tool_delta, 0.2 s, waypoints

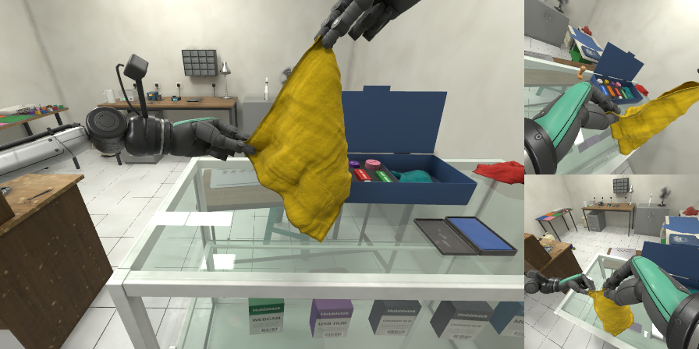R 90 -16 373, -65 76 -4, -6 -1 100, 0, tips 14 37 125, 23 49 125, 7 49 126, -10 43 56, -22 42 51. L -23 156 406, 93 31 -21, -21 -2 -98, 0, tips 14 -39 125, 24 -48 125, 5 -51 126, -10 -43 56, -22 -42 51. Base. Head 0 23. Camera 366, 0 46 89, 100 0 0

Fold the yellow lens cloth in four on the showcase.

R494506507499503501500t502520493i498492497m499491496r500500500l501499501 L501503478503488498500t503483494i497507497m500508496r500500500l500500500 B500500500
